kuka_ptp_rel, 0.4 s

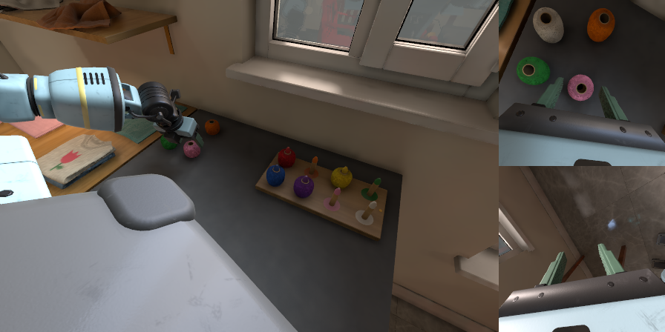R joints 88 84 -121 132 -2 -47 5, 312 -376 655, 48 0 -87, -87 1 -48, 60. L joints 95 97 -84 109 -114 53 52, 434 590 809, 38 20 -90, 48 -88 1, 67. Torso joints 361. Base. Head 46 46. Camera 186 58 1263, 49 50 -72, 72 -70 0

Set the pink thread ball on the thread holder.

L: PTP_REL {A1 -2.18, A2 -1.72, A3 -1.75, A4 -1.87, A5 -2.38, A6 -3.45, A7 1.92}
L: GRIP(67.4)
